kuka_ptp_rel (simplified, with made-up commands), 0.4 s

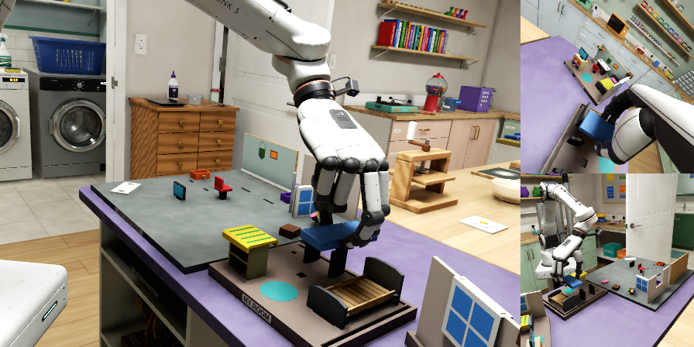R joints -29 17 96 -63 83 78, 617 160 129, -1 0 -100, 54 -84 -1, 47, tips 21 31 177, 34 100 178, 9 99 178, -15 61 79, -31 60 72. Torso joints 403. Base. Camera 473 -488 378, 2 97 -26, 100 1 10

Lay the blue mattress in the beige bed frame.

PTP_REL {A1 5.66, A2 -1.02, A3 3.15, A4 2.34, A5 -10.81, A6 -3.55}
GRIP(32.8)
